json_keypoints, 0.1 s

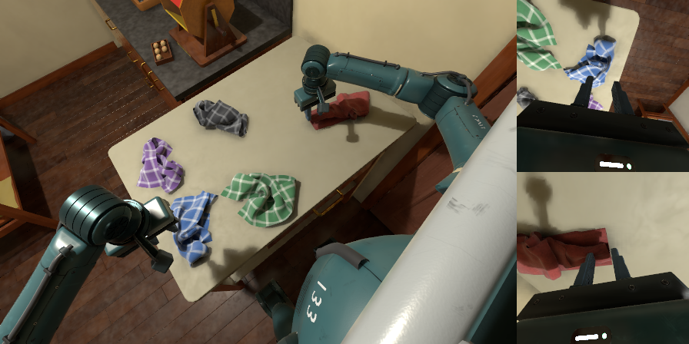R 508 -300 867, -2 -10 -99, 18 98 -10, 30. L 377 232 1014, 10 0 -99, 0 100 0, 35. Base. Camera 153 85 1505, 41 -17 -90, -56 -83 -9
{"right": {"points": [511.3, -288.8, 986.8, 503.8, -325.1, 869.9, 513.0, -275.8, 864.8]}, "left": {"points": [364.4, 232.1, 1133.5, 376.7, 259.5, 1014.1, 376.8, 204.9, 1014.1]}, "base": [0.0, 0.0, 0.000]}

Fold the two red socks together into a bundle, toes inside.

{"right": {"points": [511.6, -289.8, 982.8, 504.1, -326.0, 865.9, 513.3, -276.8, 860.9]}, "left": {"points": [364.5, 232.1, 1133.5, 376.7, 259.5, 1014.1, 376.8, 204.9, 1014.1]}, "base": [0.1, -0.1, 0.000]}
